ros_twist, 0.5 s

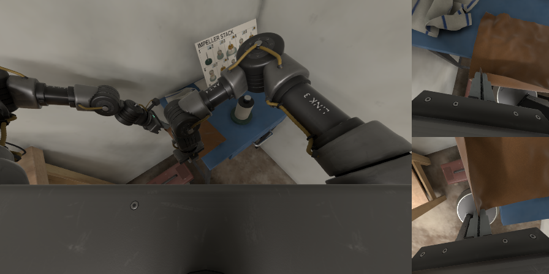R 318 68 850, -2 3 -100, 59 -81 -4, 2. L 494 200 849, 28 -40 -87, -82 -58 0, 3. Base. Head 0 62. Camera 115 1 1440, 47 0 -88, 0 -100 0

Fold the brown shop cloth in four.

right_twist: {linear: {x: 0.040, y: -0.050, z: 0.066}, angular: {x: 0.08, y: 0.06, z: 0.00}}
right_gripper: {position: 0.003}
left_twist: {linear: {x: 0.039, y: -0.053, z: 0.067}, angular: {x: 0.10, y: 0.08, z: 0.01}}
left_gripper: {position: 0.003}
cmd_vel: {linear: {x: 0.000, y: 0.000}, angular: {z: 0.000}}
head: {pan: 0.00, tilt: 0.00}
